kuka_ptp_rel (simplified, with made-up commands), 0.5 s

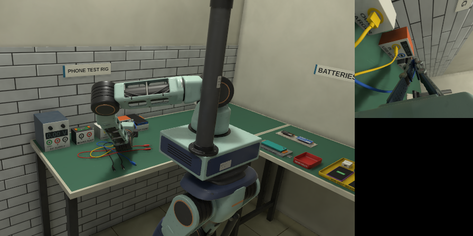R joints -59 95 -39 102 -93 47 103, 614 -35 88, 80 -60 -5, 6 0 100, 7. Torso joints 399. Base. Camera -620 714 657, 71 -61 -34, -63 -77 8

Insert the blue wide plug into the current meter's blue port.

PTP_REL {A1 3.62, A2 4.56, A3 1.22, A4 -8.37, A5 2.05, A6 1.12, A7 -2.46}
GRIP(0.0)
